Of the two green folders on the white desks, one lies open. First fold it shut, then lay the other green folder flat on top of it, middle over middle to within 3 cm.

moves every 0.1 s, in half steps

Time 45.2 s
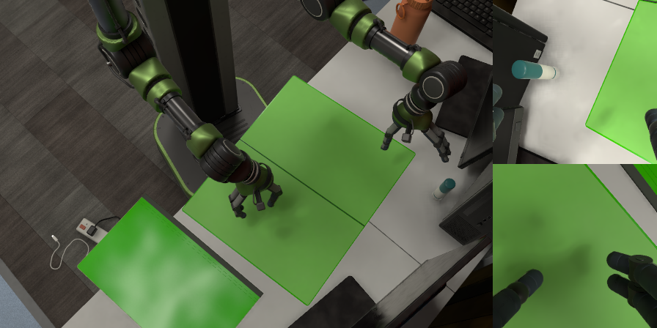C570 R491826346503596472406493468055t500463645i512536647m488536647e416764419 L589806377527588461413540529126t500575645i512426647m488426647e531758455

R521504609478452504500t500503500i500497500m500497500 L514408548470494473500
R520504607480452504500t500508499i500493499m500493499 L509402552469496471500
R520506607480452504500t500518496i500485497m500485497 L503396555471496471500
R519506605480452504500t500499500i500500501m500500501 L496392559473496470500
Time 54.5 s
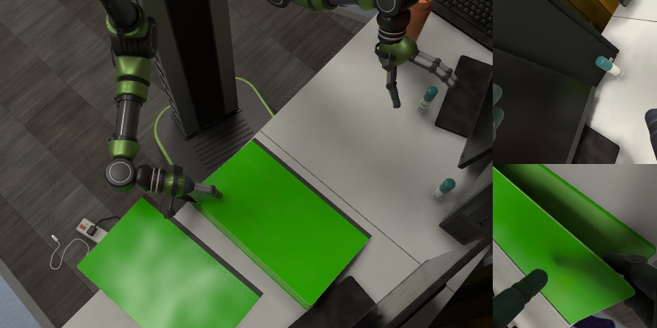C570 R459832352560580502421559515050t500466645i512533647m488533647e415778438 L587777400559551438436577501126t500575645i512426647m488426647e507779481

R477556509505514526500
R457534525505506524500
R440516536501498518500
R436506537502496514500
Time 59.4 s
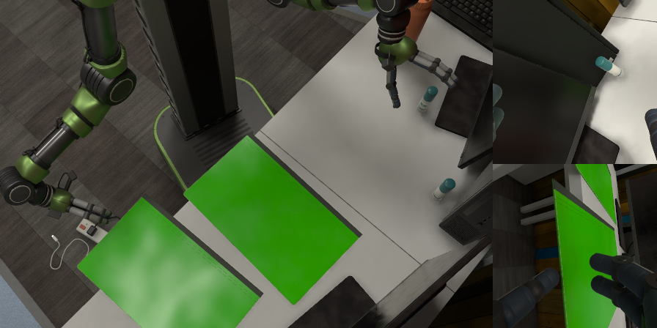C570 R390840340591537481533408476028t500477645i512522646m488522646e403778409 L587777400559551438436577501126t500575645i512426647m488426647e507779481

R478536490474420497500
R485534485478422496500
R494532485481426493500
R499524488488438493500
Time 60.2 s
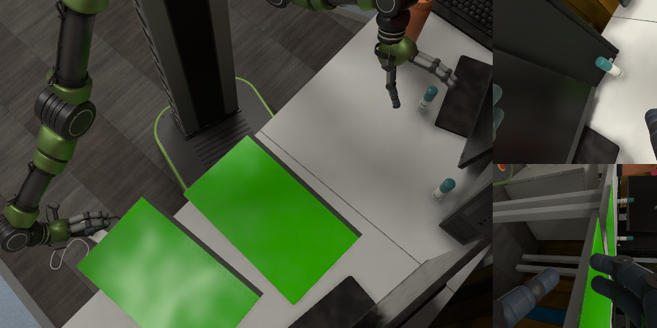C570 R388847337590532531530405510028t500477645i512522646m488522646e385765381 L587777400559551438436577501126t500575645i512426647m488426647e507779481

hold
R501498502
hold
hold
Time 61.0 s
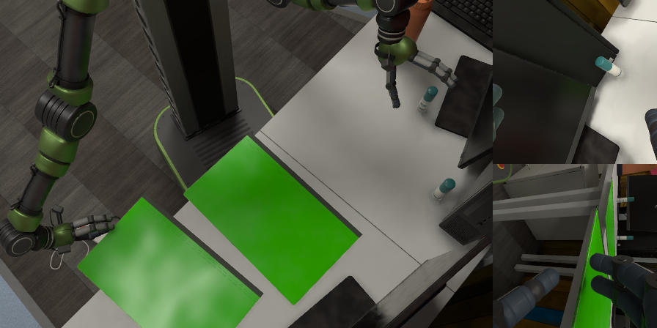C570 R392847334589532531531405510028t500477645i512522646m488522646e386764379 L587777400559551438436577501126t500575645i512426647m488426647e507779481

R542498471
R538498474t500505500i500496500m500496500
R526498482t500504500i500496500m500496500
Rt500504500i500496500m500496500
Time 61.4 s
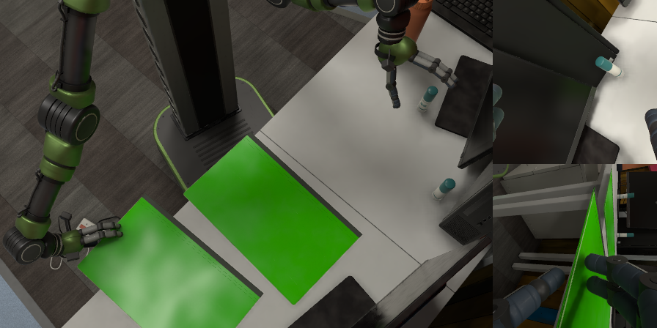C570 R397847330589532531531405510017t500483645i512517646m488517646e388764376 L587777400559551438436577501126t500575645i512426647m488426647e507779481

Rt500504500i500496500m500496500
Rt500504500i500495500m500495500
Rt500504500i500496500m500496500
Rt500505500i500495500m500495500
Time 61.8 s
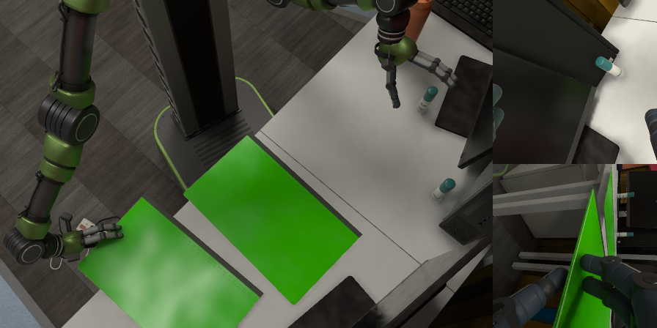C570 R397847330589532531530405510008t500487645i512513647m488513647e388764376 L587777400559551438436577501126t500575645i512426647m488426647e507779481

Rt500505500i500501500m500501500
Rt500505500i500501500m500501500
Rt500505500
Rt500502499i500495499m500495499
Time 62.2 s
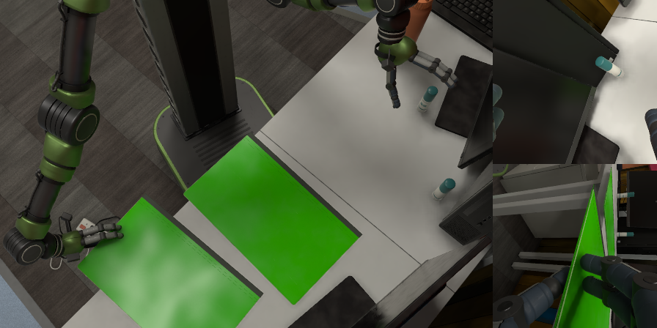C570 R397847330589532531531405510003t500493645i512513647m488513647e388764376 L587777400559551438436577501126t500575645i512426647m488426647e507779481

Rt500510494i500488496m500488496
Rt500520487i500480491m500480491
R503498503t500526482i500477488m500477488
Rt500525483
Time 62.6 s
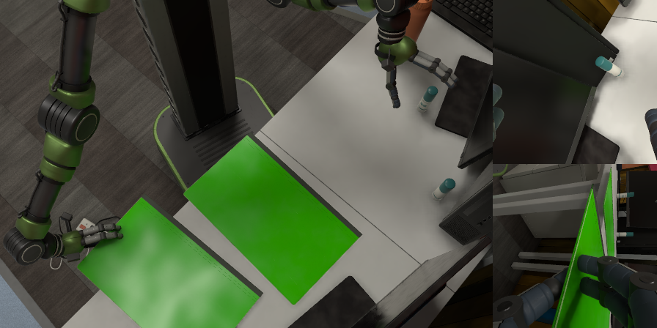C570 R398847330589532531530405510000t500495643i512510646m488510646e388764376 L587777400559551438436577501126t500575645i512426647m488426647e507779481

Ri500478489m500478489
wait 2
R501488504498500494500
R499476502497500488500
R499460502496500478500
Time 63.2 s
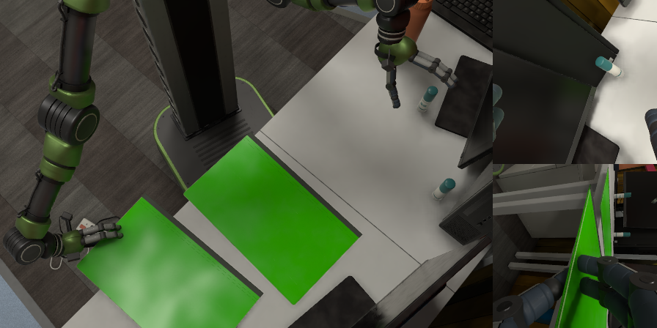C570 R398846330590529531527404510000t500495643i512509646m488510646e388764376 L587777400559551438436577501126t500575645i512426647m488426647e507779481

R499448502496500470500
R499438502496500464500
R499432502495500460500
R501428504494500458500t500522486
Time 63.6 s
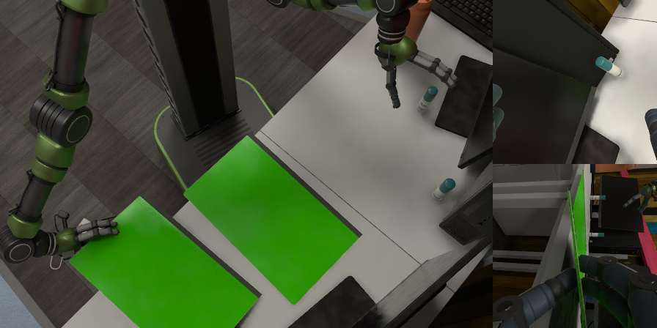C570 R398837330594513531510401513000t500497642i512509646m488510646e384761374 L587777400559551438436577501126t500575645i512426647m488426647e507779481

R504426507494500458500
R515424515495500460500
R523424523496500464500t500521487i500476488
R529434529496500470500
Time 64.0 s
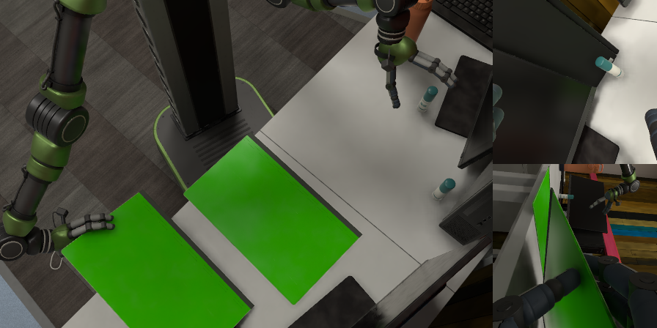C570 R399825331595493530488402515000t500497642i512511647m488508646e384762376 L587777400559551438436577501126t500575645i512426647m488426647e507779481

R532446530498500478500t500520488i500475486
R523464523498500486500
hold
hold
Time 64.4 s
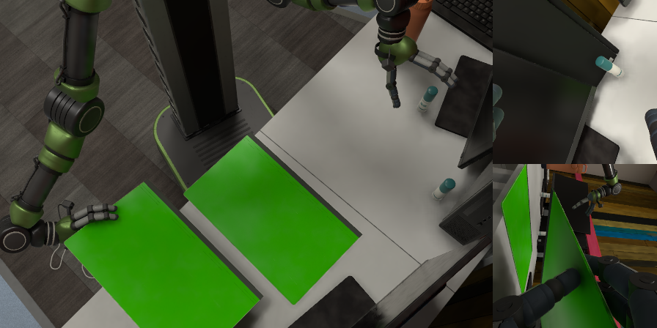C570 R403818335594485531479404516000t500497642i512511647m488508646e389768383 L587777400559551438436577501126t500575645i512426647m488426647e507779481

R501496504
hold
Rt500519489i500474485m500479489
hold
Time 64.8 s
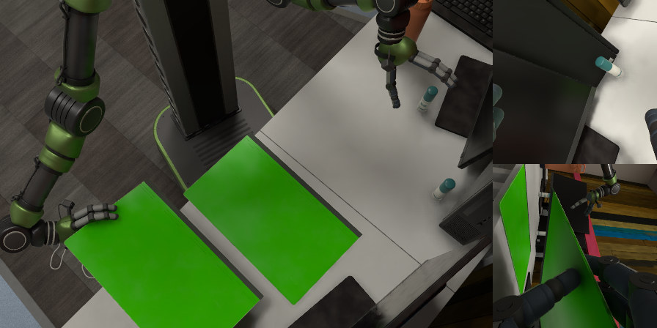C570 R403817335594484530479404516000t500497642i512511647m488508646e389768384 L587777400559551438436577501126t500575645i512426647m488426647e507779481

R512498513
R532498530
R559498552
R584496574
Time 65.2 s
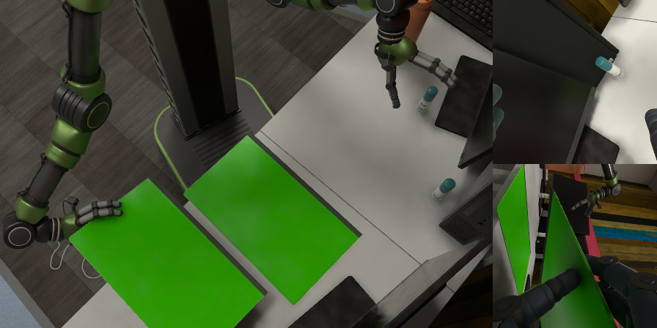C570 R407817338594484530479404516000t500497642i512511647m488508646e393771389 L587777400559551438436577501126t500575645i512426647m488426647e507779481

R602496589498502499500
R611496597
R613496599499502498500
R612496599499502498500
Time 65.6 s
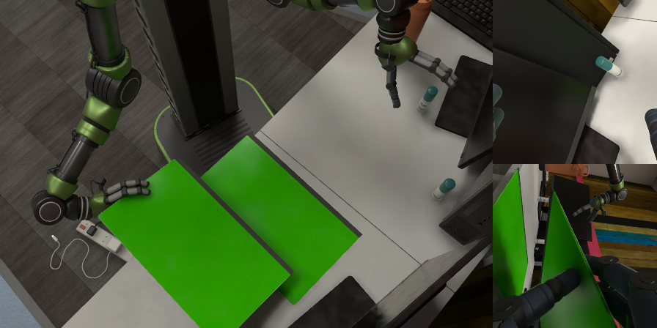C570 R424817352594485530479404517000t500497642i512511647m488508646e408778409 L587777400559551438436577501126t500575645i512426647m488426647e507779481

R612496599t500518490i500473484m500479488
R612496599499502498500
R612498599500502500500
R609502598501502502500
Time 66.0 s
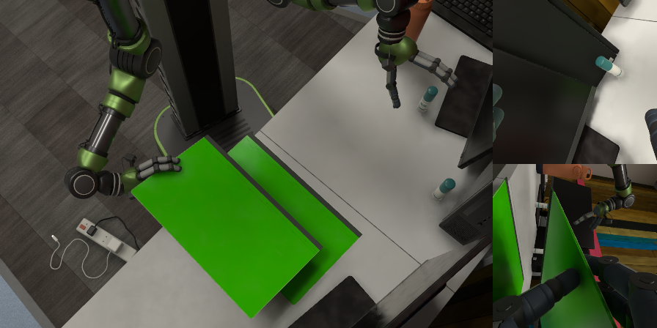C570 R442817368594485529479404517000t500497642i512511647m488508646e418779429 L587777400559551438436577501126t500575645i512426647m488426647e507779481

R598518588501502510500
R579542571503500524500
R551564548506498536500
R529578527506498544500
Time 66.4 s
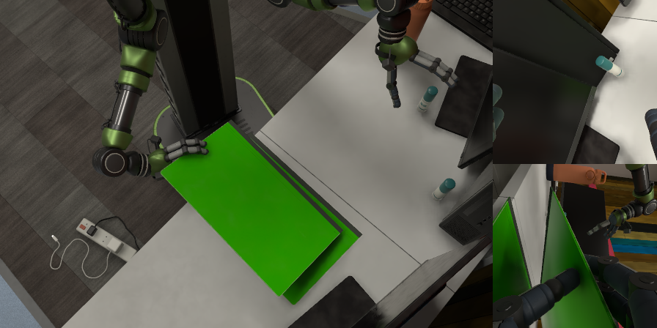C570 R457822380596494529490402515000t500497642i512511647m488508646e420776445 L587777400559551438436576501126t500575645i512426647m488426647e507779481

R512584511507498548500
R504584505506498550500
R501578502507496546500
R499568502505496538500
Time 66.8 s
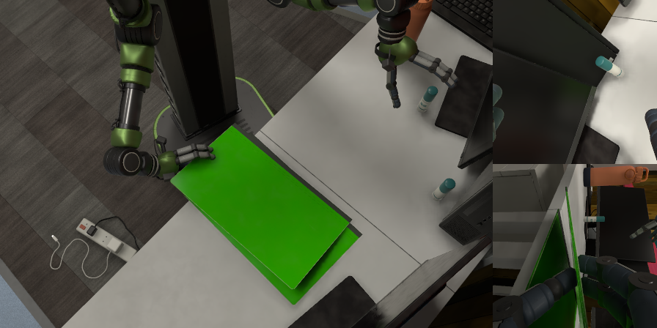C570 R458836382594518531515402511000t500495643i512508645m488509646e417776446 L587777400559551438436577501126t500575645i512426647m488426647e507779481

R498556501503498526500
R498546501502500516500
R498534501t500511495i500488494m500488495
Rt500501499i500501500m500500501
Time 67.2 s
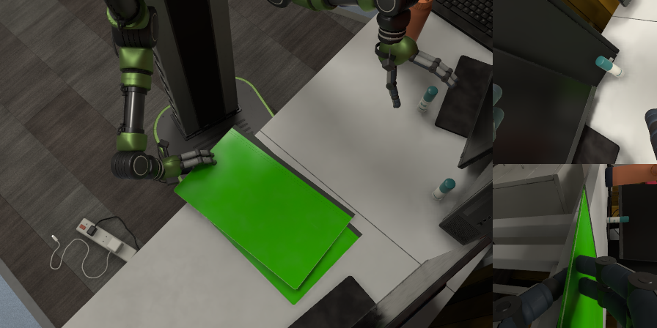C570 R458845382591528532526404509000t500493644i512508645m488508646e416777444 L587777400559551438436577501126t500575645i512426647m488426647e507779481

Rt500500499i500502500m500502500
Rt500499499i500503500m500503500
Rt500498500i500503500m500504500
Rt500491500i500508500m500508500
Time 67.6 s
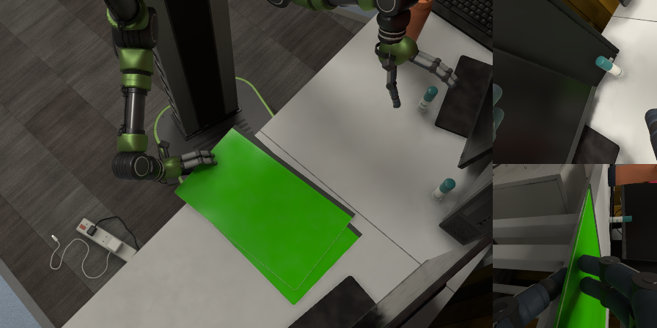C570 R458846382590529532527404509003t500491644i512511645m488512646e415777444 L587777400559551438436577501126t500575645i512426647m488426647e507779481

Rt500488501i500508501m500508500
hold
Rt500495501
hold
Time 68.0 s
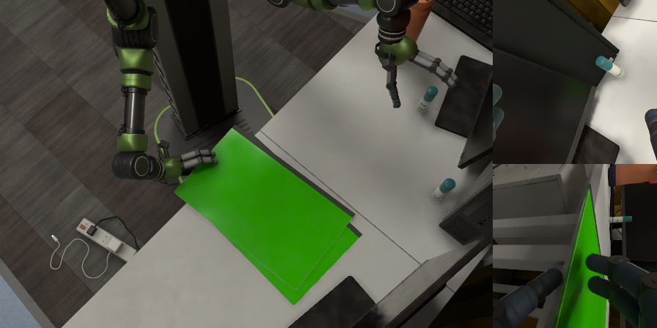C570 R458846382590529532527404509023t500479645i512519646m488519646e415777444 L587777400559551438436577501126t500575645i512426647m488426647e507779481

Ri500501500
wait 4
R498500501
hold
hold
R484500515500494500500
R469498530500488500500
R462492536500484500500
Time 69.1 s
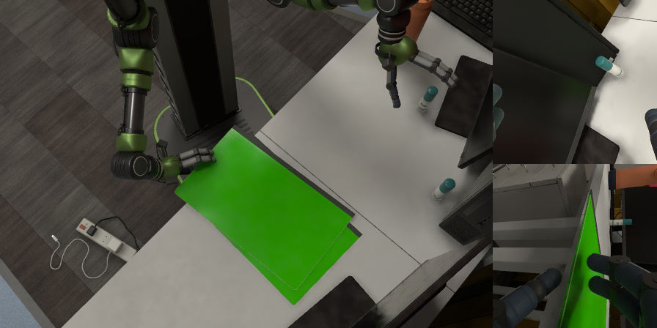C570 R456846384590529534527404510023t500479645i512520646m488519646e416776444 L587777400559551438436577501126t500575645i512426647m488426647e507779481

R468486532498482501500
R481476522
R497468511500492500500
R517474495500498500500
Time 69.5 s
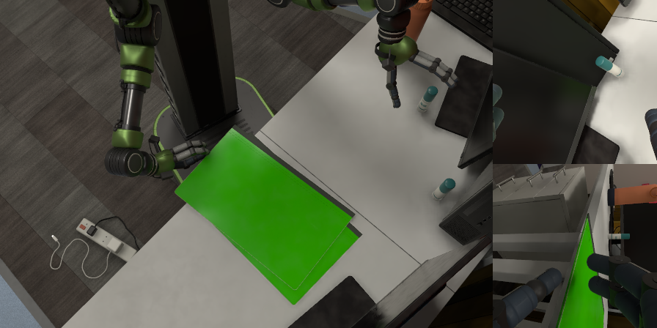C570 R452843388587529540526404513023t500479645i512520646m488519646e417776446 L587777400559551438436577501126t500575645i512426647m488426647e507779481

R534484482500502500500
R542492473500504500500
R544496471500506500500
R531498479
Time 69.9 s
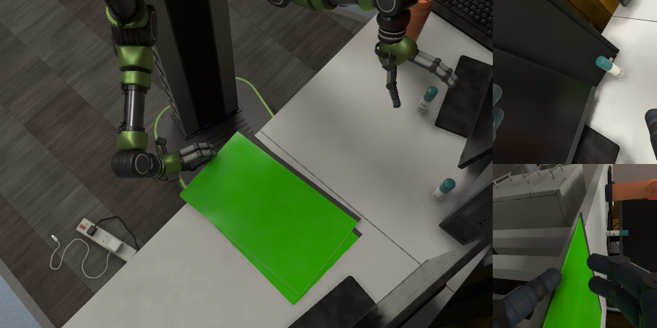C570 R458841384587529539527404512023t500479645i512520646m488519646e415776445 L587777400559551438436577501126t500575645i512426647m488426647e507779481

hold
hold
hold
hold
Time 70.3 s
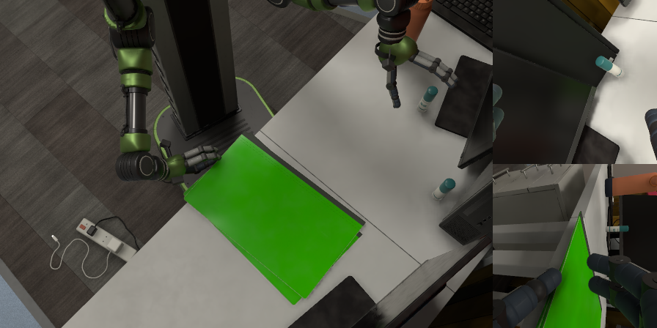C570 R461841383588529538527404512023t500479645i512520646m488519646e414777444 L587777400559551438436577501126t500575645i512426647m488426647e507779481

R478488504499498502500
R455476504498496507500t500495500i500505500m500505500
R436456493494496514500t500487500i500513500m500514500
R426442475490498524500t500483500i500517500m500517500
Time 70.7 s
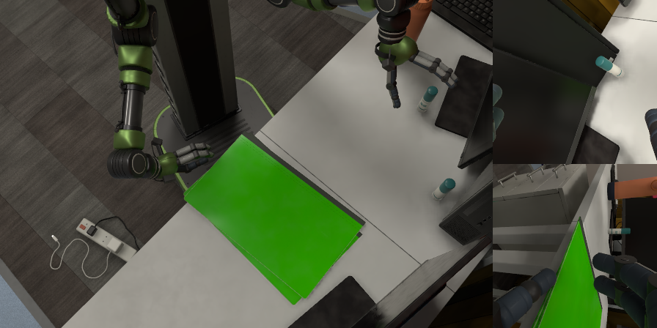C570 R454837382586534539531406514039t500471645i512527647m488528646e415776445 L587777400559551438436577501126t500575645i512426647m488426647e507779481

R423430457487500529500
R422426445485502534500m500507500
R424424438485504535500
R427426440485504535500
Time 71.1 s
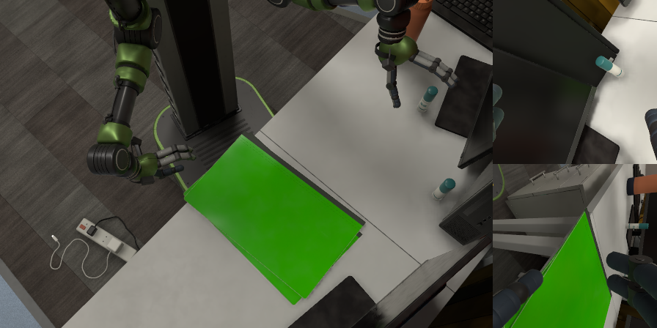C570 R441826373578553534548415521058t500462645i512537646m488537646e417777444 L587777400559551438436577501126t500575645i512426647m488426647e507779481

R437434447488504530500
R451448460490504524500
R470466475
hold
